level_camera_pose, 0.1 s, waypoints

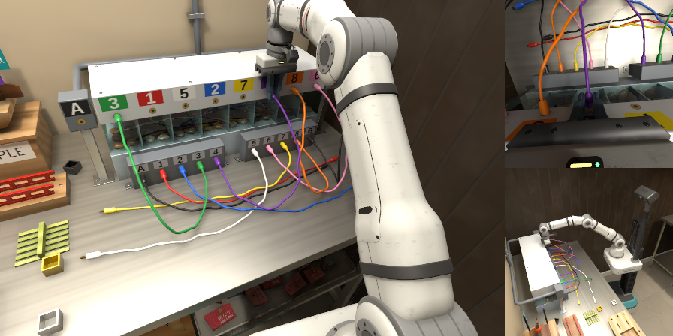R 91 395 801, 1 100 -2, -90 0 -43, 13. Base. Camera 615, 5 65 75, 100 -7 0
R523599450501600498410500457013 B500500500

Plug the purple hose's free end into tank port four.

R521599453500600500410500457000 B501500500
